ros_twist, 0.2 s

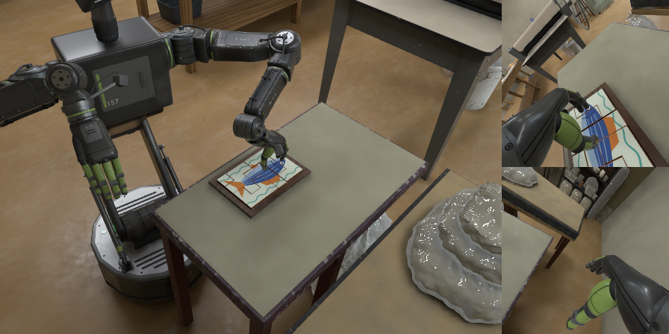R 448 -157 316, 0 0 -100, 100 0 0, 96, tips 15 -12 123, 21 106 124, 4 106 125, -13 107 122, -28 104 102. L 404 326 75, -2 0 -100, 21 -98 0, 55, tips 15 -12 124, 24 -82 126, 7 -81 125, -10 -40 66, -21 -39 59. Base. Camera 1149 -254 1006, -58 39 -71, 53 85 3

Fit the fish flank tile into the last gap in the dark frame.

right_twist: {linear: {x: 0.000, y: 0.000, z: 0.000}, angular: {x: 0.00, y: 0.00, z: 0.00}}
right_gripper: {position: 0.096}
right_thumb: {thumb_x: 0.000, thumb_y: 0.000, thumb_z: 0.000}
right_index: {index_x: 0.000, index_y: 0.000, index_z: 0.000}
right_middle: {middle_x: 0.000, middle_y: 0.000, middle_z: 0.000}
right_ring: {ring_x: 0.000, ring_y: 0.000, ring_z: 0.000}
right_little: {little_x: 0.000, little_y: 0.000, little_z: 0.000}
left_twist: {linear: {x: 0.001, y: 0.066, z: 0.159}, angular: {x: 0.00, y: 0.00, z: 0.00}}
left_gripper: {position: 0.055}
left_thumb: {thumb_x: 0.000, thumb_y: 0.000, thumb_z: 0.000}
left_index: {index_x: 0.000, index_y: 0.000, index_z: 0.000}
left_middle: {middle_x: 0.000, middle_y: 0.000, middle_z: 0.000}
left_ring: {ring_x: 0.000, ring_y: 0.000, ring_z: 0.000}
left_little: {little_x: 0.000, little_y: 0.000, little_z: 0.000}
cmd_vel: {linear: {x: 0.000, y: 0.000}, angular: {z: 0.00}}
